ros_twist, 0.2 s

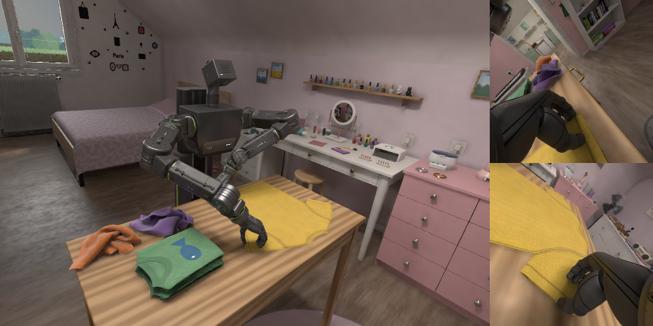R 616 -226 814, -1 1 -100, 55 83 0, 34, tips 13 16 104, 18 62 106, 3 63 106, -10 63 102, -23 65 92. L 313 -145 814, 0 0 -100, 1 100 0, 30, tips 13 -18 104, 18 -60 105, 3 -61 106, -10 -61 102, -23 -63 92. Base. Camera 1100 -755 1387, -67 64 -37, 67 74 8

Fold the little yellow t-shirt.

right_twist: {linear: {x: 0.000, y: 0.001, z: -0.004}, angular: {x: 0.00, y: 0.00, z: 0.00}}
right_gripper: {position: 0.034}
right_thumb: {thumb_x: 0.000, thumb_y: 0.000, thumb_z: 0.000}
right_index: {index_x: 0.000, index_y: 0.000, index_z: 0.000}
right_middle: {middle_x: 0.000, middle_y: 0.000, middle_z: 0.000}
right_ring: {ring_x: 0.000, ring_y: 0.000, ring_z: 0.000}
right_little: {little_x: 0.000, little_y: 0.000, little_z: 0.000}
left_twist: {linear: {x: -0.001, y: 0.002, z: -0.005}, angular: {x: 0.00, y: 0.00, z: 0.00}}
left_gripper: {position: 0.030}
left_thumb: {thumb_x: 0.000, thumb_y: 0.000, thumb_z: 0.000}
left_index: {index_x: 0.000, index_y: 0.000, index_z: 0.000}
left_middle: {middle_x: 0.000, middle_y: 0.000, middle_z: 0.000}
left_ring: {ring_x: 0.000, ring_y: 0.000, ring_z: 0.000}
left_little: {little_x: 0.000, little_y: 0.000, little_z: 0.000}
cmd_vel: {linear: {x: 0.000, y: 0.000}, angular: {z: 0.00}}
